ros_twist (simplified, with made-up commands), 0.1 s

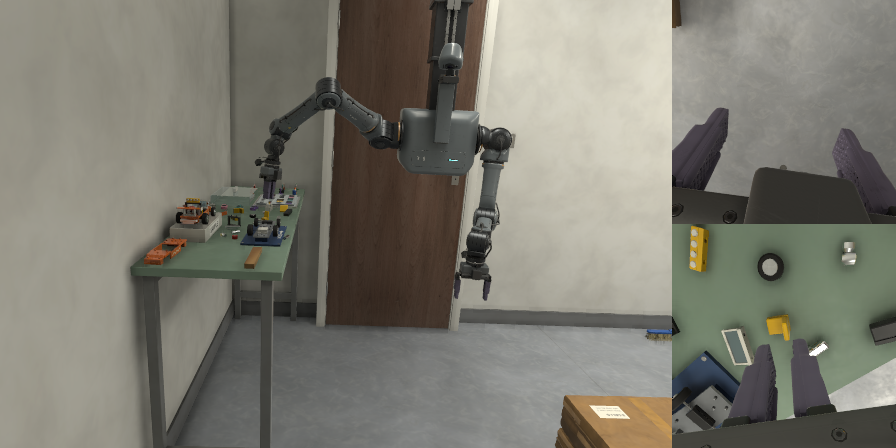R 151 -713 954, 7 -10 -99, -90 43 -11, 18. L 450 107 683, 0 0 -100, 0 -100 0, 94. Base. Camera 2021 -332 1325, -97 -4 -25, -6 100 5

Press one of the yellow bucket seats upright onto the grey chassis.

right_twist: {linear: {x: 0.004, y: -0.005, z: -0.072}, angular: {x: 0.12, y: -0.12, z: 0.03}}
right_gripper: {position: 0.018}
left_twist: {linear: {x: 0.000, y: 0.000, z: 0.000}, angular: {x: 0.00, y: 0.00, z: 0.00}}
left_gripper: {position: 0.094}
cmd_vel: {linear: {x: 0.000, y: 0.000}, angular: {z: 0.00}}
